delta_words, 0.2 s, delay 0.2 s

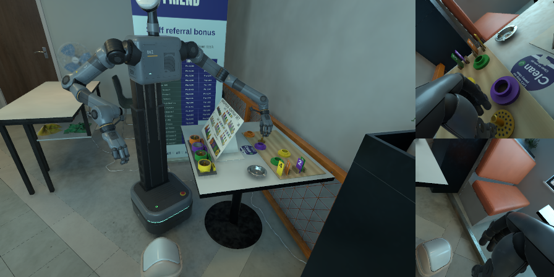R -375 570 819, -2 100 -1, 71 1 -71, 34, tips 17 22 123, 26 72 125, 6 72 124, -13 40 67. L 425 661 1323, -1 100 -1, -27 1 96, 23, tips 17 -27 124, 25 -66 124, 6 -66 125, -13 -41 66. Base. Camera 1484, 2 48 88, 100 -5 0

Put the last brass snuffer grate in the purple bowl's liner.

R open 1t500500500i500500500r500500500 L left 1 down 22 near 3 tipaway 0 close 4t500496500i500502500m500503500r500500500 B500500500
